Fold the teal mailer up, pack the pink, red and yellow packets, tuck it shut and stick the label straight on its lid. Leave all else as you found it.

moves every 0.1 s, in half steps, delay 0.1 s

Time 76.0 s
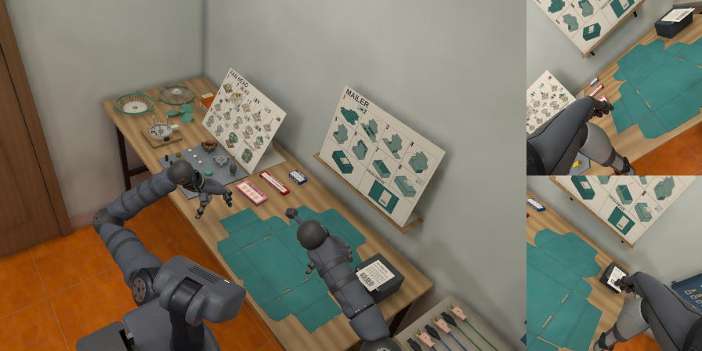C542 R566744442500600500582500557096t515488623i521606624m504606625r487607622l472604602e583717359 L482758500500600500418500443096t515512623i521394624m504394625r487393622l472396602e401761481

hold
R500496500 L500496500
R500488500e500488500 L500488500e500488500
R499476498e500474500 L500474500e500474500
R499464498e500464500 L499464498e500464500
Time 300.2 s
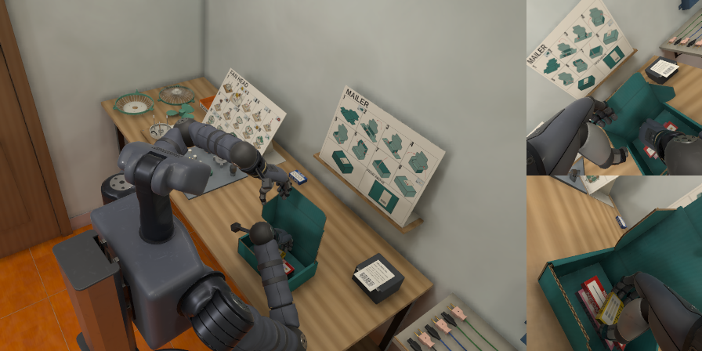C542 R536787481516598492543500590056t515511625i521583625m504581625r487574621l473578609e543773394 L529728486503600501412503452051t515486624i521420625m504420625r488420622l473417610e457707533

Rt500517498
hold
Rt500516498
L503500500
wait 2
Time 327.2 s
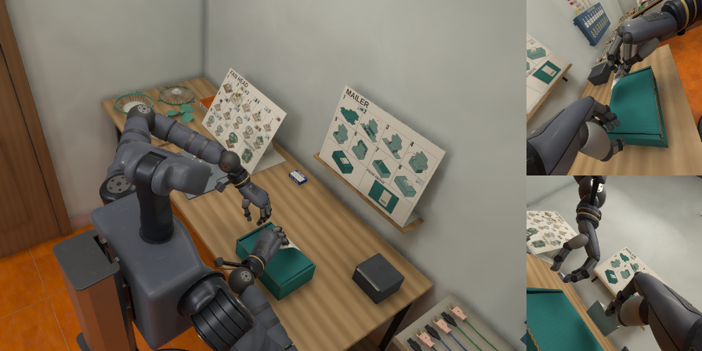C542 R534760472552560560516424563000t512551621i519536619m504557626r488542619l473547609e548772363 L517769501504599491408507539020t515470624i521435626m504435626r488435622l472433610e420702539

R500524497500498500500
R499526496
R493530490503500498500
R485532486505500494500
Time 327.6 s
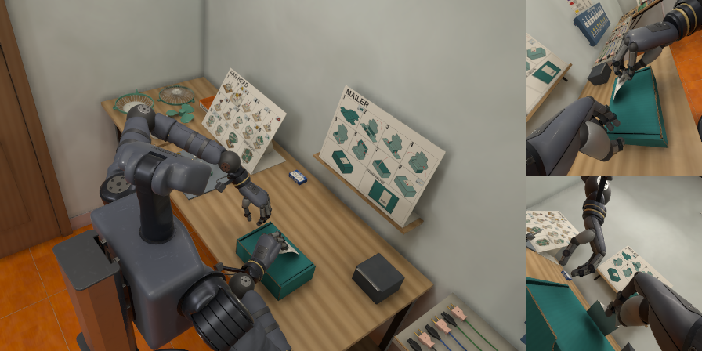C542 R533767471553559561515423562000t512551621i519536619m504557626r488542619l473547609e547773359 L517769501504599491408507539020t515470624i521435626m504435626r488435622l472433610e420702539

R482532485508500490500e484506477
R484534487509500489500e486506480
R489538491508500490500e485506482
R490538492506500491500e484506484
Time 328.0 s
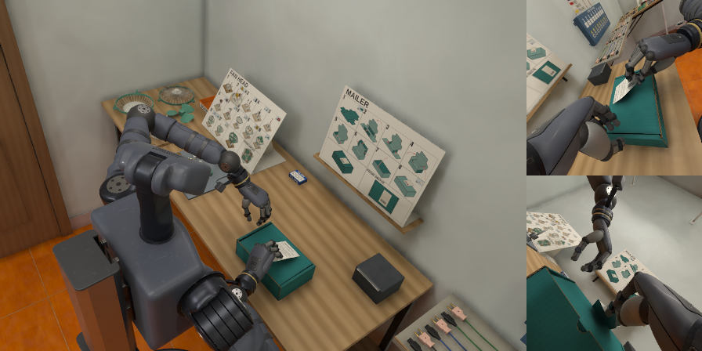C542 R530773469557552564509419558000t512551621i519536619m504557626r488542619l473547609e543775354 L517769501504599491408507539020t515470624i521435626m504435626r488435622l472433610e420702539

R494522495505500494500
hold
hold
L520504491502514503500
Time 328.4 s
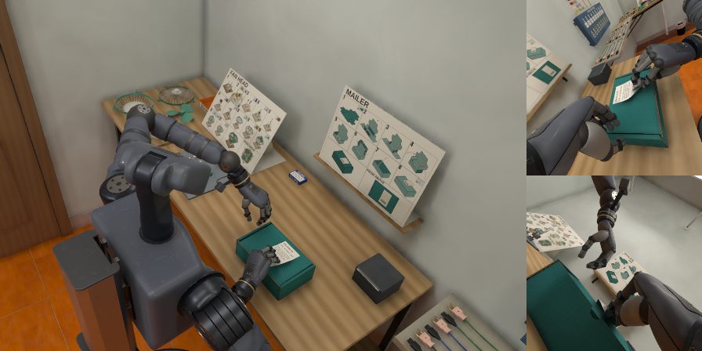C542 R529776468558549565507417556000t512551621i519536619m504557626r488542619l473547609e542775353 L517769501504600491408507540020t515470624i521435626m504435626r488435622l472433610e420702539

L538506481504526509500
L547506477505530511500
L549506476506530508500
L546506475506532508500
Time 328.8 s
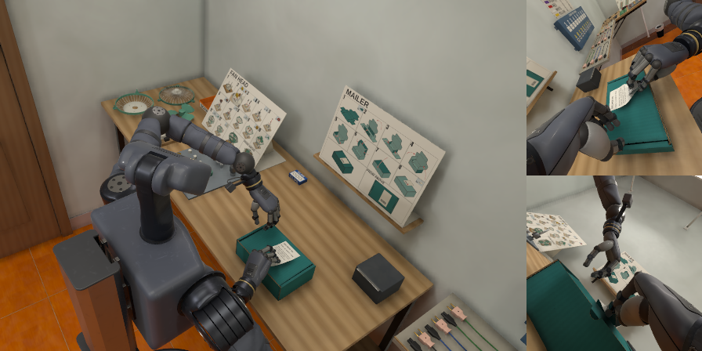C542 R530776468558549565507417556000t512551621i519536619m504557626r488542619l473547609e542775353 L526770496496600494418500557020t515470624i521435626m504435626r488435622l472433610e436703539

L543506475504530509500
L545508471503526508500
L549512466503522505500e579508476
L555518454502514503500e578506472
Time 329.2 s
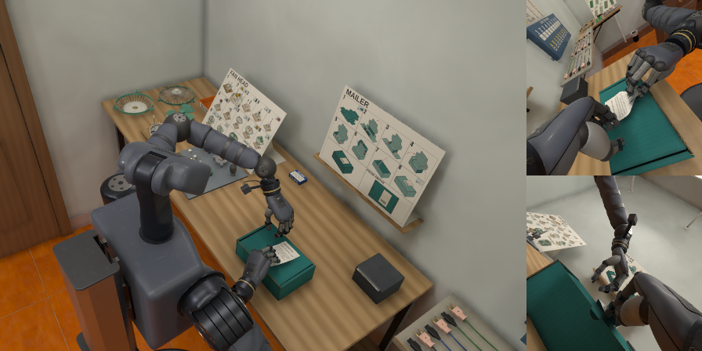C542 R530776468558549565507417556000t512551621i519536619m504557626r488542619l473547609e542775353 L537772489489599499433493574020t515470624i521435626m504435626r488435622l472433610e453705535

L555522447e570506471
L535524463
L511522488
L500520500
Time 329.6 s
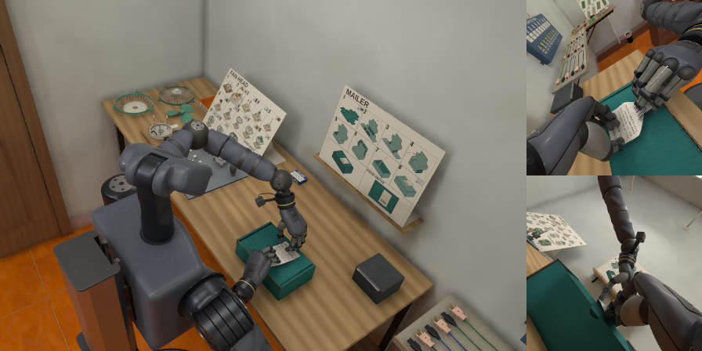C542 R530776468558549565507417556000t512551621i519536619m504557626r488542619l473547609e542776353 L543777482488599499433493574020t515470624i521435626m504436625r488435622l472433610e464707530

L497518502
L498514501
hold
Lm499497502
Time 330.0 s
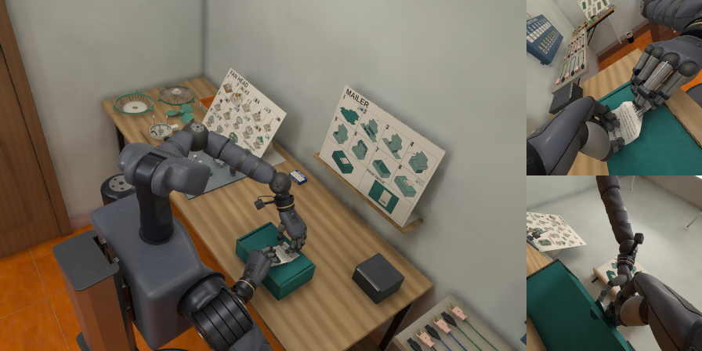C542 R530776468558549565507417556000t512551621i519536619m504557626r488542619l473547609e542775353 L543778482489599499433494574018t515470624i521437625m504438624r488435622l472433610e464708530

Lm499496502
Rt514523486i501504502m501484491 Li500498500m499495502
R500498500t505508497i500501501m500493497
R501496502t500499500m501501500r500501500l500501500 Li501498500m500494503
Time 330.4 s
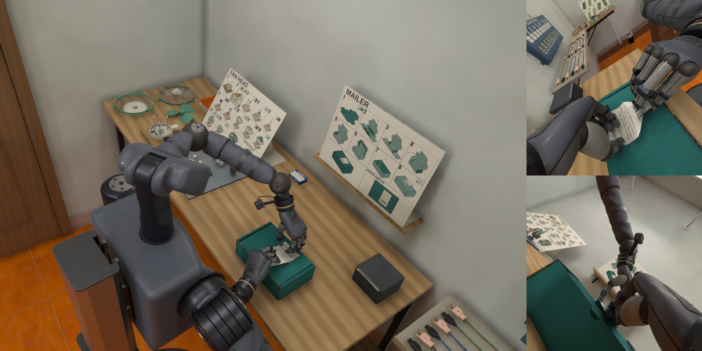C542 R530776468558549565507417556000t511551621i519535619m502558626r488542619l473547609e542775353 L543778482489599499433494574019t515471624i521436625m504438624r488435622l472433610e463708530

R503494500t501497500i500502501m501502500r500502500l500502500 L498510504i501498500
R503494500t502497500i500505502m501503500r500504500l499504500 Lr499500500
R501494502t503496500i500507503m501503500r499505501l499505500 Lm499493503
R501494502t505483502i501525506m501511499r497522502l498516501 Li500499501m499493504
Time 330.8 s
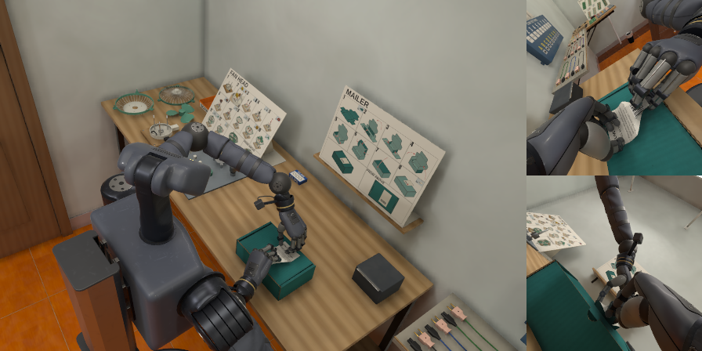C542 R530775469558549565507417556000t509547621i520533618m504562626r488546619l472552609e542775353 L543778482490599499433494574020t515471624i522435625m504437624r487435622l472433610e463708530

R501494502t507478503i502534508m501508500r499524503l500514501
Rt508475503i503541507m500503499r501516501l500510500 Lm500492504
R504500502t510477504i504534503m500496500r501506500l501505499
Rt507480503i501510501r501500500 Li499500500m500492504
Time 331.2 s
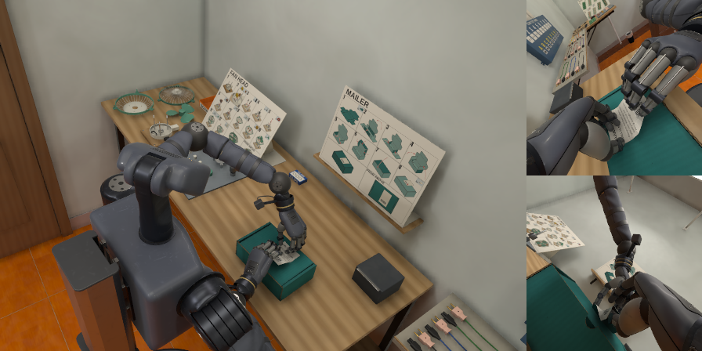C542 R530773469558548566506417555025t517531622i523575624m504566625r488566621l472565609e543775354 L543778482490599499433494574020t515471624i522435626m504436625r487435622l472433610e463708530

Rt505482503i499495501r500499500
Ri498489501l500501500
Rt501487502i499492500 Lm499492504
Rt500488503 Lm499491504
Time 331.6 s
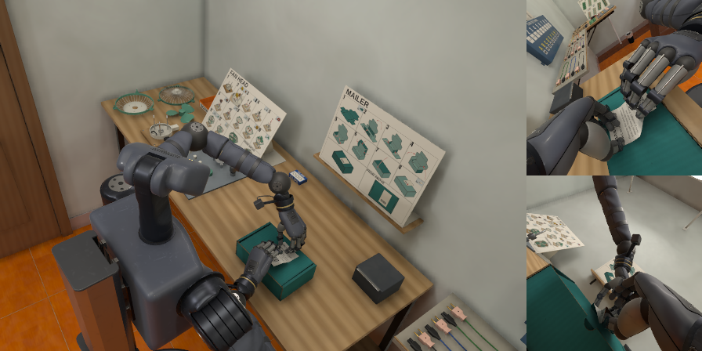C542 R530773469558548566506417555025t519526623i521566625m504564625r488565621l472567609e543775354 L543778482490599499433494574020t515471624i521436625m504437625r487435622l472433610e463708530

Ri500498500
Rt499490502
Rt499491502 Lm499490504
R504504502t498492501
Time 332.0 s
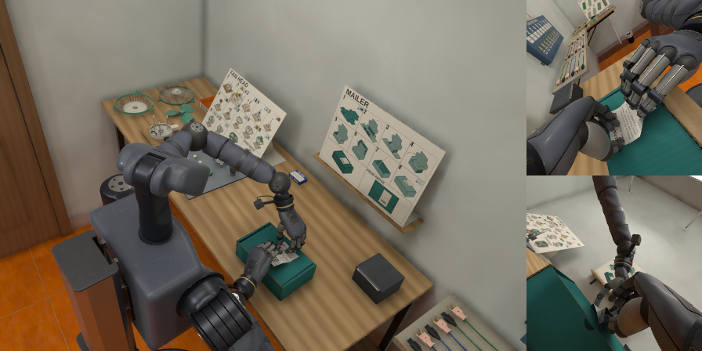C542 R530773469558548565506417555026t517524625i521564625m504564625r488565621l472567609e543775354 L543778482490599499433494574020t515471624i521436625m504437625r487435622l472433610e463708530

R507498503t498493501 Li501499500
R507492503t498496501 Lm499489504
R508488504t498502500
R506486505t499509499
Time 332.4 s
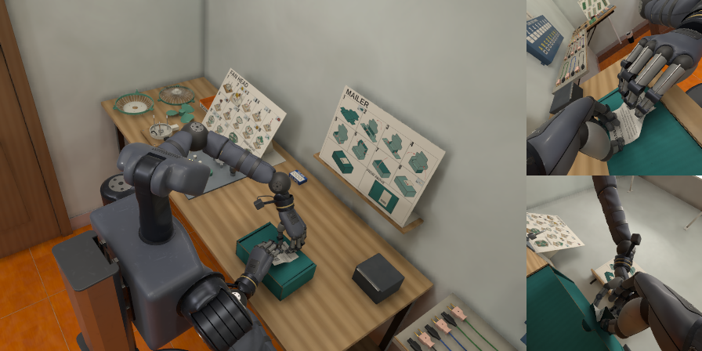C542 R531771469558549565507417556030t515519626i521564625m504564625r488565621l472567609e543775354 L543778482490599499433494574020t515471624i521435625m504436625r487435622l472433610e463708530

R506488505t500509498 Li500501500m499489504
Lm499488504
Rt500503499
hold
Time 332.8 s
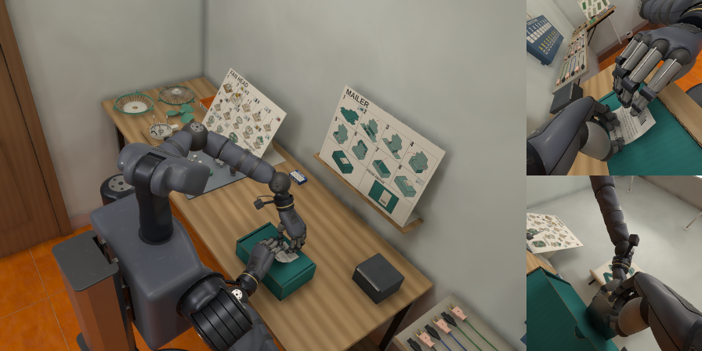C542 R532770470558549565507417556021t515529624i521564625m504564625r488565621l472567609e544775355 L543778482490599499433494574020t515471624i521436625m504436625r487435622l472433610e463708530

hold
hold
Lm499488505
R504502502
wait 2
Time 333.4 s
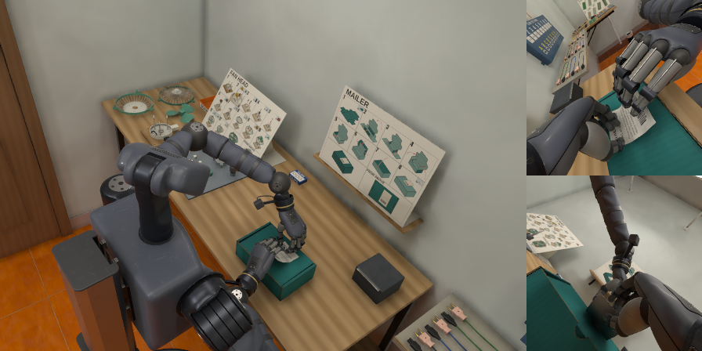C542 R532770470558549565507417556021t515529624i521564625m504564625r488565621l472567609e544775355 L543778482490599499433494574020t515471624i521436625m504436625r487435622l472433610e463708530

R503502500 Lm499487504
hold
R500502500
R489506491 Lm499487505
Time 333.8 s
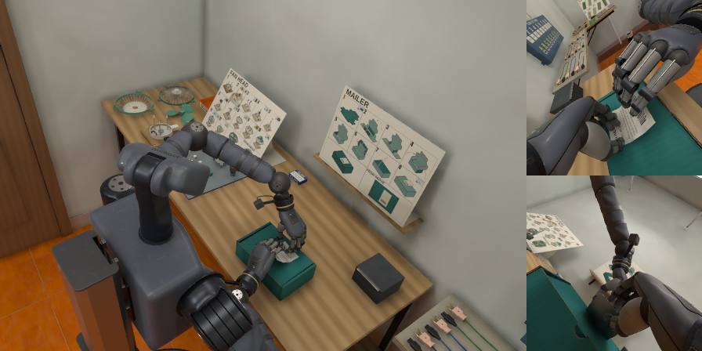C542 R532770470558549565507417556021t515529624i521564625m504564625r488565621l472567609e544775355 L543778482490599499433494574020t515471624i521436625m504436625r487435622l472433610e463708531

R478510479e491500487
R476508473499498506500
R478508472498494511500
R481506469495488518500
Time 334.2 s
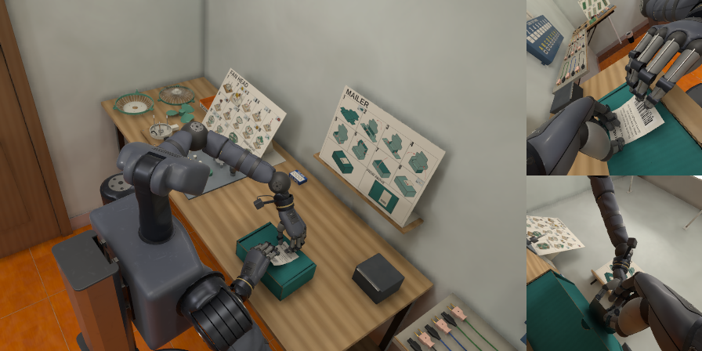C542 R525772463553552567509418557021t515529624i521564625m504564625r488565621l472567609e542774350 L543778482490599499433494574020t515471624i521436625m504435625r487435622l472433610e463708531

R485504469495484521500
R493502480498490514500
R500502493
Lm499486504
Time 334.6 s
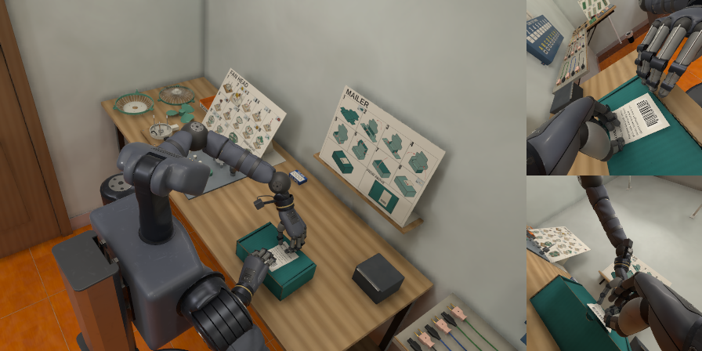C542 R523772460545557569512420559021t515529624i521564625m504564625r488565621l472567609e544771344 L543778482490599499433494574020t515471624i521436625m504436625r487435622l472433610e463708531

hold
hold
L500514503500496503500
L500514500500492503500
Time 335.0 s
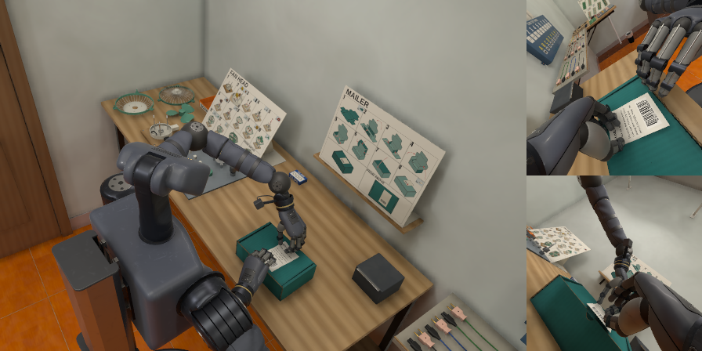C542 R523772460545557569512420559021t515529624i521564625m504564625r488565621l472567609e544771344 L543778482490599499432494573020t515471624i521436625m504435625r487435622l472433610e463708531

L500512500501490502500m500487505
L498512501501490502500
hold
hold
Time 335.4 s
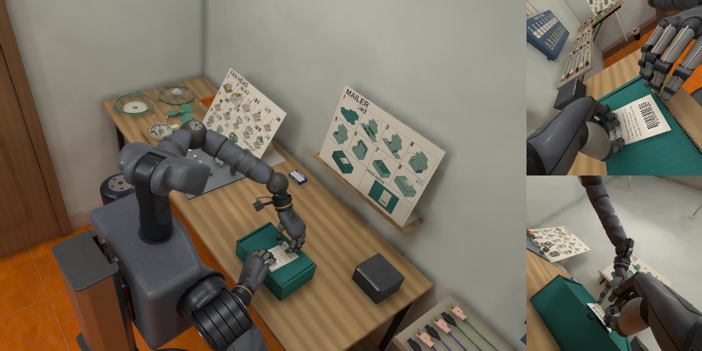C542 R523772460545557569512420559021t515529624i521564625m504564625r488565621l472567609e544771344 L543778482490600498428494569021t515471624i521436625m504435625r487435622l472433610e462706531

Ri500501500 Lm499487504
Rt515506500i501513501m500506502r500501501
Rt538523492i502537498m499528505r499513503l499505501 L500514500
Rt549541477i504558487m500559497r497537502l494519499
Rt536554462i504562473m500571482r496563487l490538491
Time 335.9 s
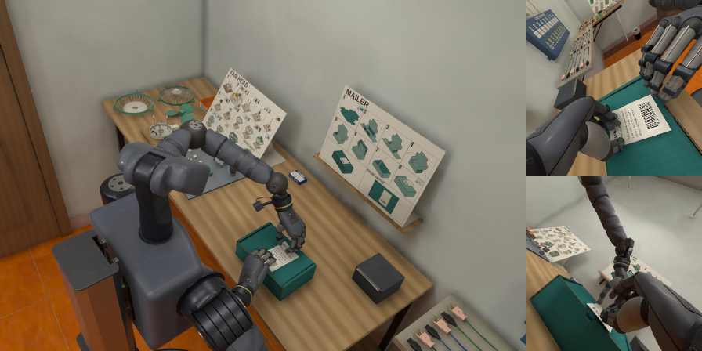C542 R523772460545557569512420559034t552548618i523600624m503593631r487580625l470573610e544771344 L543778482490600498428494569020t515471624i521436625m504435625r487435622l472433610e462707531

Rt504556456i503537479m501559473r496563475l489544481
Rt490537470i501517487l493532482
Rt492517485i501508492m501513488r499516487l498516487
Rt493506496r499506494l500507493
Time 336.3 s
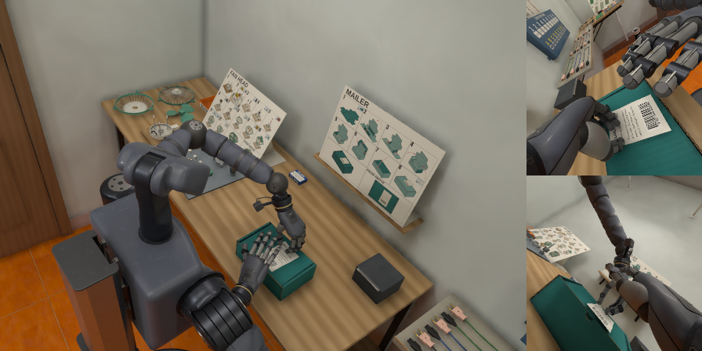C542 R523772460545557569512420559030t560601576i526639602m504651605r483641602l460616592e544771344 L543778482490600498428494569020t515471624i521436625m504435625r487435622l472433610e462707531

R504502499497498502500t496502500m500501498l500505494
R510512493489492505500t496502500i500501498
R517522486480484509500r500501498 Lm499487504
R521526481476482512500t501500500r500502498
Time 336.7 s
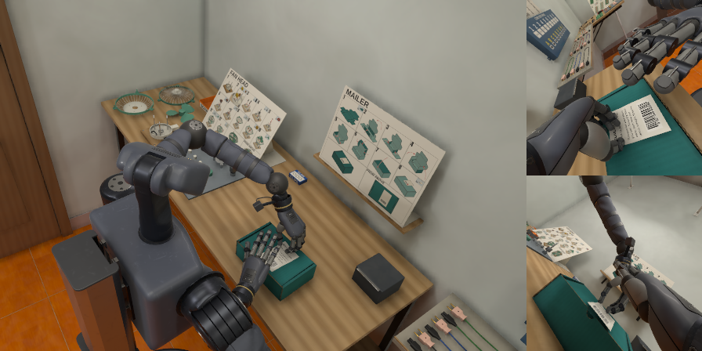C542 R525775458538564566511426566030t556604574i527643597m504653602r482645598l460622585e548766342 L543778482490600498428494569020t515471624i521436625m504435625r487435622l472433610e462707531

R521526481476482512500
R519526479475482513500r500501498 Lm499487505
R521526481474480511500t499500500r500502498
R520524483474480508500
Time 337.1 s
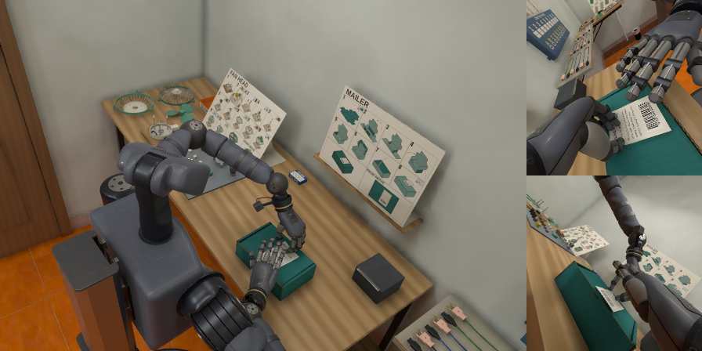C542 R528781453524579557507440580030t557604574i527643597m504653602r482644599l460623585e557754336 L543778482490600498428494569020t515471624i521436625m504435625r487435622l472433610e462707531

R522522487475480506500t499500500r500501498
R522520489475478506500r500502498
R522520489475478506500
R522520489475480506500r500501498
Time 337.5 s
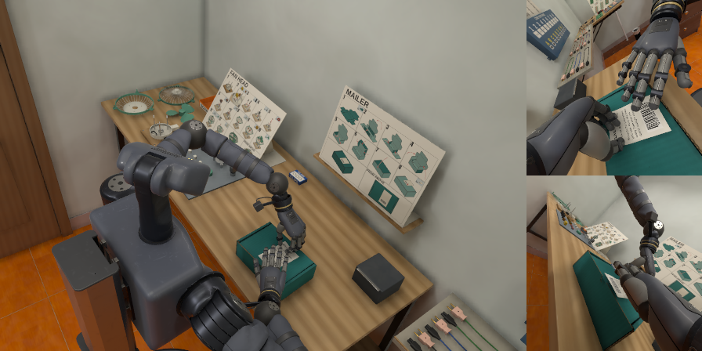C542 R531785450514588546497454589030t556604574i527643597m504653602r482644599l460623585e565741336 L543778482490600498428494569020t515471624i521436625m504435625r487435622l472433610e462707531

R519520489477482506500r500502498
R514520492486488505500e519464509
R508522497r500501498
R503524500r500502498
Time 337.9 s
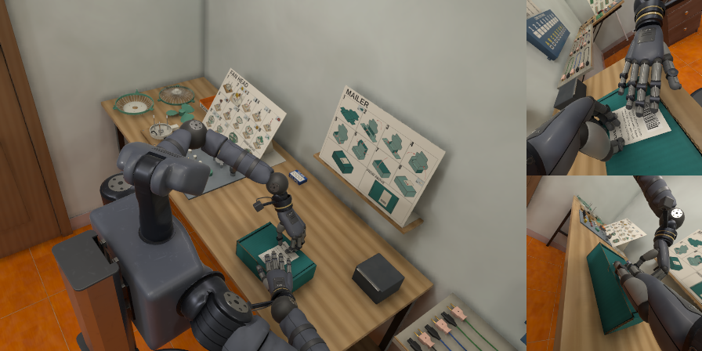C542 R534790448507593535488466593030t556604574i527643597m504653602r482645598l460623585e568734338 L543778482490600498428494569020t515471624i521436625m504435625r487435622l472433610e462706531

R500522503
R501512502r500502497
Rr500502498
R503502500
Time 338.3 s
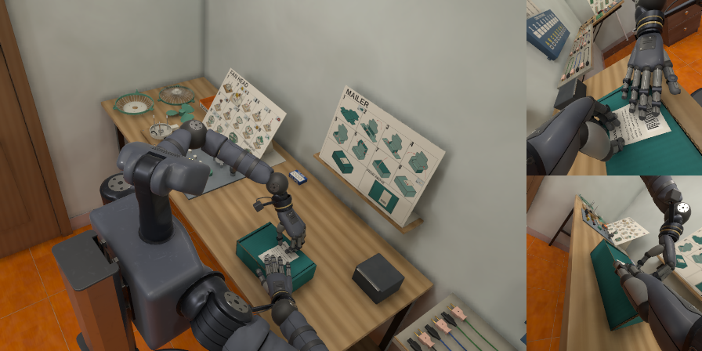C542 R534793448507593535488466593030t556604574i527643597m504653602r483644599l460623585e568736338 L543778482490600498428494569020t515471624i521436625m504435625r487435622l472433610e462706531

Rr500501498
Rr500502498
R500502500495500503500
R496502498490500507500r500501498
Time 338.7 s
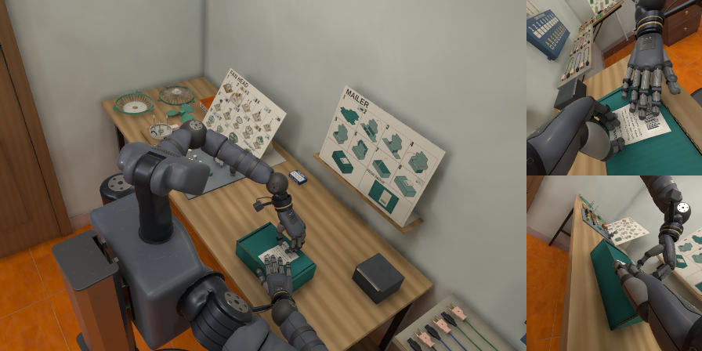C542 R534793448506593535488466593030t556604574i527643597m504653602r483644599l460623585e568736338 L543778482490600498428494569020t515471624i521436625m504435625r487435622l472433610e462706531

R496500498489500508500r499502498
R496502498490500507500
R499502498493500505500r500501499 L500510503
Ri500499501m501499502r500501499 L500508503
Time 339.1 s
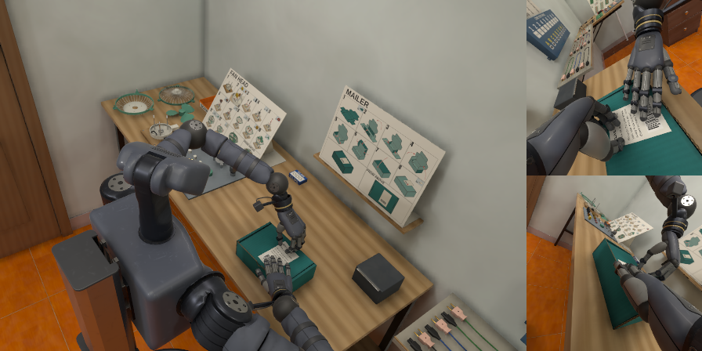C542 R533793447502596529490472595031t556604574i527643596m504654600r482645598l460623585e570734340 L543778482490600498428494569020t515471624i521436625m504435625r487435622l472433610e462706531

Rr500502497 L498508504
Ri500499502m501498503 L497508507
Ri500500501m501497503 L496510508m500489503
Ri500499502 L496510508
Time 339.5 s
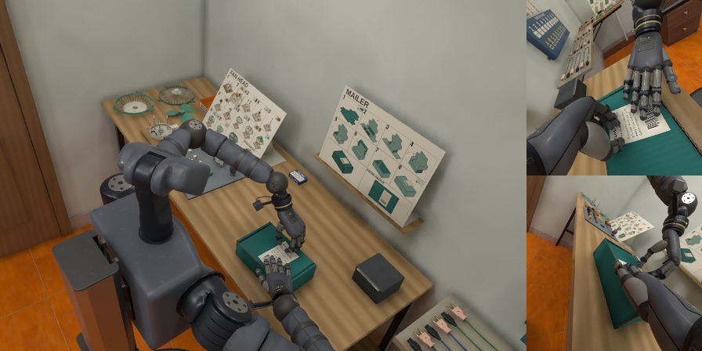C542 R533793447501596528490472595031t556604574i527644597m504655601r482645598l460623585e570734340 L542777483490599498428494569022t515471624i521436625m504432627r487435622l472433610e462706531

Ri500499501r500502498 Lm499492502
Ri500500499 Lm499494502
Rr500502497 Lm499495502
Ri501500500m502497503r500500499 Lm499496501
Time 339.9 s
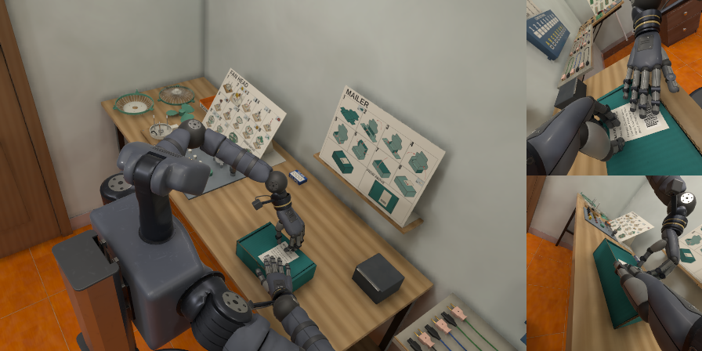C542 R533793447501596528490472595031t556604574i527643597m504654601r482647596l460623585e570734340 L542777483490599498428494569023t515471624i521436625m504430627r487435622l472433610e461706532

Ri500500501m502497504r500499501 Lm499497501
R502500499491500504500r500498502 Lm499498501
R500498497483500507500m501496505 L499510506m499499501
Ri500500499m501496505 L497508507m500500501
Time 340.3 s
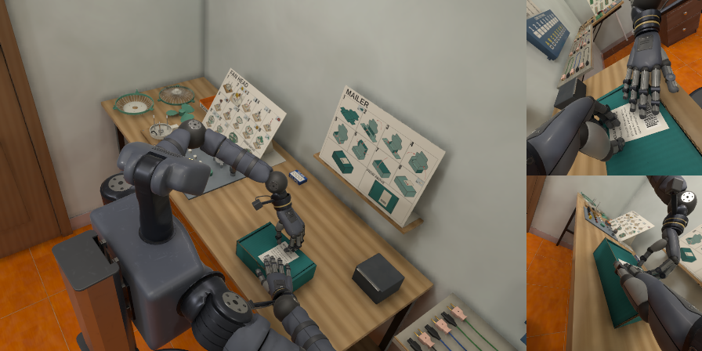C542 R533793446499597525491475596032t556604574i527644596m505656600r482646596l460623585e571732341 L542777483490599498428494569023t515471624i521436625m504431626r487435622l472433610e461707532

Ri500499500 L495508511
Ri500501499r500499502 L494506512m500502501
Ri500499501 L494506512
R501504502494500499500m500495505r500498503 Lm500504500
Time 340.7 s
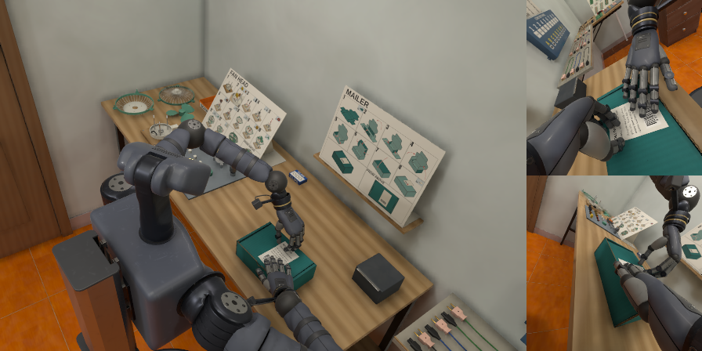C542 R533792446498597523491477597032t556604574i527645595m505656599r482646596l460623585e571731342 L542777484490599498428494569022t515471624i521436625m504432627r487435622l472433610e460707532

Rm500495506r500499501
Rm500494506 Lm500503499
Rm500493508 Lm500502499
R501508502i500499501m500492508r500499501 L495506503501500502500m500502499
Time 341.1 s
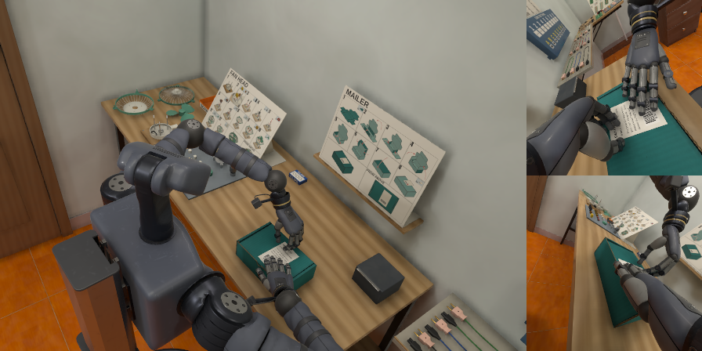C542 R533792446499597523491477597031t556604574i527644596m505655600r482646596l460623585e571731342 L541777485490599498428494569021t515471624i521436625m504434626r487435622l472433610e460707532

R505520504506496501500r500498502 L480508514508510494500
R508530504514494500500i499499502m500492509 L468512520515520487500
R504526502r500498502 L486510500510514490500
R503518500497498500500 L512510475e525496490
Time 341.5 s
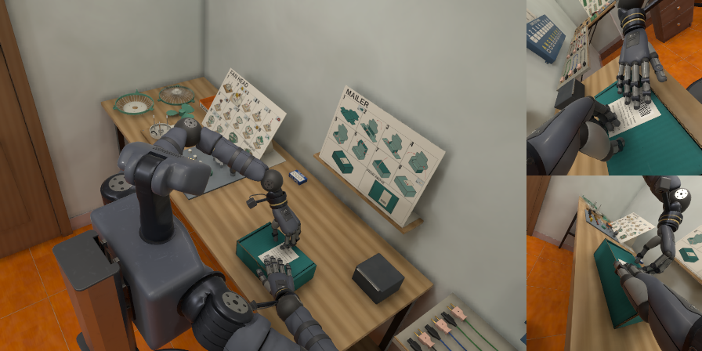C542 R534794447498595531487469594032t556604574i527645596m504655600r482646596l460623585e569734339 L538778487496600506433493574020t515471624i521435625m504436625r487435622l472433610e456706534

Ri500499502m500491510r501497503 L528510460501502502500e539494482
Ri500498502m501491510r501497503 L532508458i500495501m500498501e544496479
Rm501490510 L532508458m500496501e541498478
Ri500495505m501490510r501497504 L532508463i500492502m500495502
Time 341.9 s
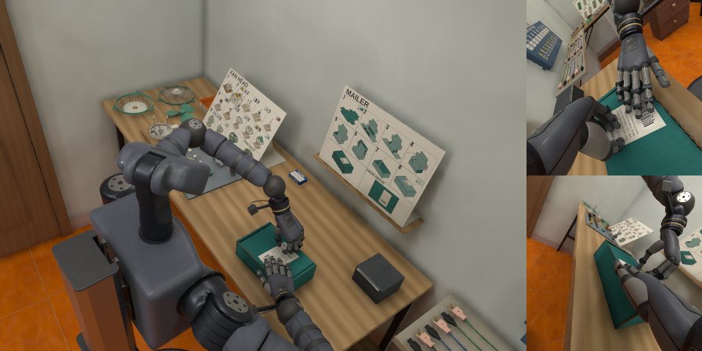C542 R534794447498594533487467594031t556604574i526644597m504655600r482645596l460623585e569734339 L543778479497600506434493575016t515471624i521440624m504439624r487435622l472433610e465705529

R502514499i501499501r501496504 L531508485i500491502
Rm501491509 L526506509i500490502m500495502
Ri501500499m501491509r501498503 L503508529i500490502m499495502
Ri501499499r502496504 L482508540i500492502m499495502
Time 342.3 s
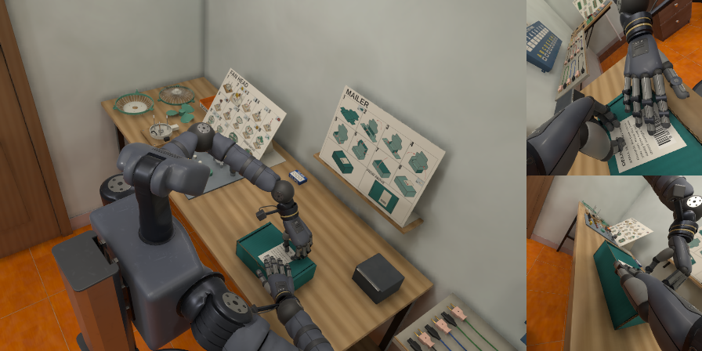C542 R534794447498594533487467594030t556604574i526643598m504654601r482644597l460623585e569734339 L549778477497600506435493575022t515471624i521433625m504434625r487435622l472433610e468706528

Ri501499499r502497504 L469510546
Ri501499499r501497503 L467512547i499502501m500501500e461500520
Ri501499499m502490510 L466514546i499507500m501503499e464500518
Ri501499498r501498503 L468514545i499510499e464500515
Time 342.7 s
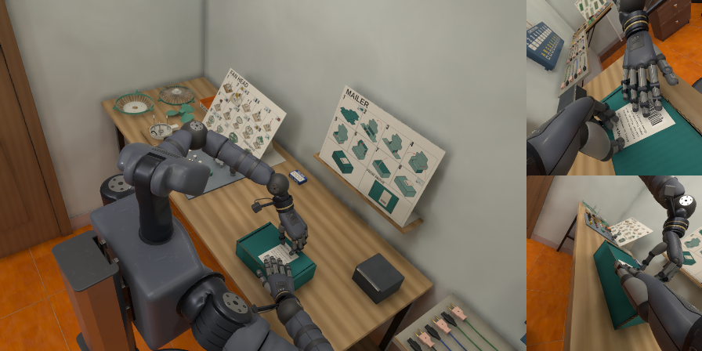C542 R534794447498594533487467594030t556604574i526643598m504654601r482644598l460623585e569734339 L543777486498600505434494575027t515471624i521424627m504433626r487435622l472433610e460707532

Ri502500497 L477520531i500512498
Ri501498499 L489524515i500513498
Ri501500497r501499502 L494524509i500512498
Ri500501499m501489511r501498503 L494524509i500512498
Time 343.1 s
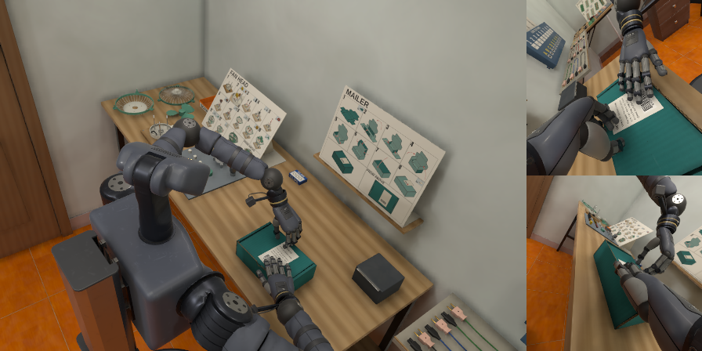C542 R534794447498595533487467594030t556604574i528643595m504654600r483646597l460623585e569734339 L541778488498600505434495575023t515471624i521430626m504435625r487435622l472433610e457707533

Ri499500501m501489512 Li500512498
Ri499499503 Li500511498
Ri499499503m501488513r500497503 L492520510502500506500i500508498
Rm501488512r500497502 L490514514495500513500i500503499
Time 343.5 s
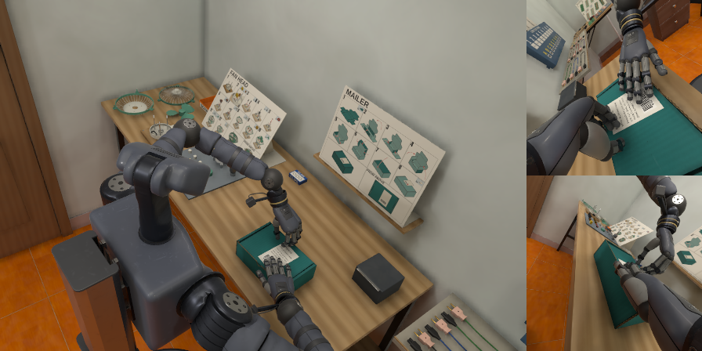C542 R534794447498595533487467594031t556604574i527643595m504655601r483646597l460623585e569734339 L541778489498600505434495575018t515471624i521442624m504435624r487435622l472433610e457707533

Rm501489511r500497502 L492506516488500521500
Ri499499502r500497503 L505506497490500517500i500494501m499500502
Rm502488512r501496504 L524508471i500493501
Rm502487512r501497503 L535508456i500494501e546498478
